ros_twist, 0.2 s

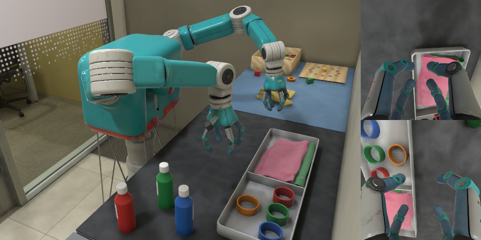R 444 -246 973, 14 -1 -99, -62 78 -9, 69, tips 0 -41 123, 41 0 123, 0 42 123, -41 0 123. L 540 141 939, 17 -2 -99, 76 64 12, 32, tips 0 23 123, 23 0 123, 0 -23 123, -23 0 123. Base. Camera 630 -990 1465, -35 81 -47, 92 39 -2

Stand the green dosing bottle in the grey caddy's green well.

right_twist: {linear: {x: -0.161, y: -0.118, z: 0.052}, angular: {x: 0.02, y: 0.13, z: 0.00}}
right_gripper: {position: 0.070}
right_thumb: {thumb_x: 0.000, thumb_y: 0.000, thumb_z: 0.000}
right_index: {index_x: 0.000, index_y: 0.000, index_z: 0.000}
right_middle: {middle_x: 0.000, middle_y: 0.000, middle_z: 0.000}
right_ring: {ring_x: 0.000, ring_y: 0.000, ring_z: 0.000}
left_twist: {linear: {x: -0.108, y: 0.081, z: 0.042}, angular: {x: 0.01, y: 0.15, z: 0.00}}
left_gripper: {position: 0.032}
left_thumb: {thumb_x: 0.000, thumb_y: 0.000, thumb_z: 0.000}
left_index: {index_x: 0.000, index_y: 0.000, index_z: 0.000}
left_middle: {middle_x: 0.000, middle_y: 0.000, middle_z: 0.000}
left_ring: {ring_x: 0.000, ring_y: 0.000, ring_z: 0.000}
cmd_vel: {linear: {x: 0.000, y: 0.000}, angular: {z: 0.00}}
